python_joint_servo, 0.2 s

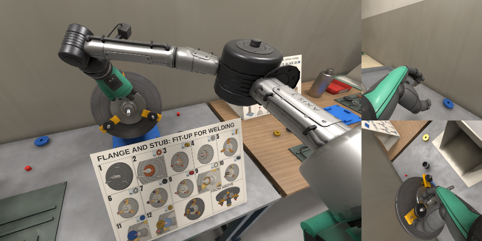R joints 95 6 -88 71 58 -95 -136, 614 8 306, 91 2 -42, -37 -46 -81, 49, tips 15 15 124, 24 79 125, 7 79 125, -10 40 65, -21 39 59. L joints 93 87 -127 100 -40 -38 -172, 534 502 163, 83 -24 -51, -47 -80 -38, 52, tips 16 -13 124, 24 -80 125, 6 -81 125, -10 -40 66, -21 -39 60. Torso joints 365. Base. Head -18 40. Camera 92 -26 565, 71 -24 -66, -31 -95 1
right.servo_j([1.664, 0.102, -1.529, 1.243, 1.017, -1.652, -2.377])
right.gripper.move(0.049)
right.move_thumb(0.015, 0.015, 0.124)
right.move_index(0.024, 0.079, 0.125)
right.move_middle(0.007, 0.079, 0.125)
right.move_ring(-0.010, 0.040, 0.065)
right.move_little(-0.021, 0.039, 0.059)
left.servo_j([1.616, 1.519, -2.220, 1.739, -0.699, -0.671, -3.010])
left.gripper.move(0.052)
left.move_thumb(0.016, -0.013, 0.124)
left.move_index(0.024, -0.080, 0.125)
left.move_middle(0.006, -0.081, 0.125)
left.move_ring(-0.010, -0.040, 0.066)
left.move_little(-0.021, -0.039, 0.060)
torso.move(0.365)
base.move(0.000, 0.000, 0.000)
head.move(-0.320, 0.700)

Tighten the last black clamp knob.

right.servo_j([1.728, 0.003, -1.716, 1.210, 0.923, -1.742, -2.659])
right.gripper.move(0.050)
right.move_ring(-0.010, 0.040, 0.066)
left.move_thumb(0.015, -0.014, 0.124)
left.move_index(0.024, -0.081, 0.125)
left.move_ring(-0.010, -0.040, 0.065)
left.move_little(-0.022, -0.039, 0.059)
